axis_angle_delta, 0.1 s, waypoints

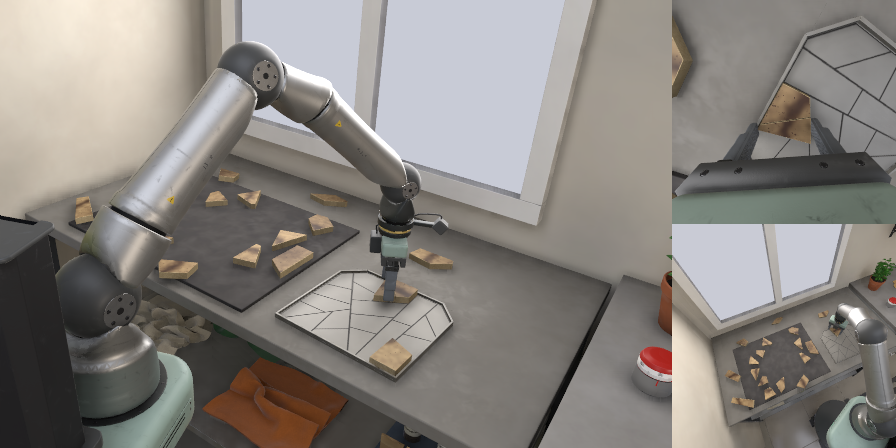R 473 -357 24, 0 0 -100, -98 -18 0, 74. Base. Camera -553 -440 685, 87 17 -46, 22 -97 6

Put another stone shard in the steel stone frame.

position: 0.0 0.0 0.0; rotation: 0.46 -0.14 0.88 0.5; gripper: 8.4
base: 0.0 0.0 0.0
